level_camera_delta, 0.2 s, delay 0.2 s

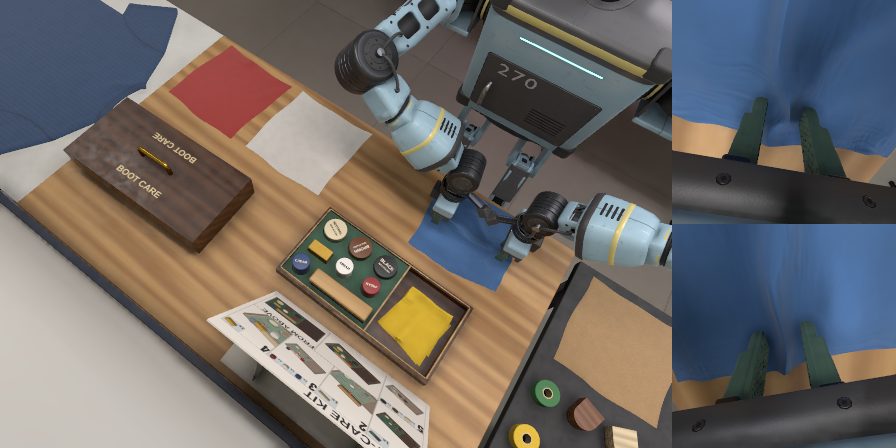R 323 956 475, 0 100 0, -49 0 -87, 30. L 475 956 378, 0 100 0, 50 0 86, 30. Base. Camera 969, 5 91 42, 100 -6 0

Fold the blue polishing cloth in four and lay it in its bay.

R500503500500500500495 L500503500500500500495
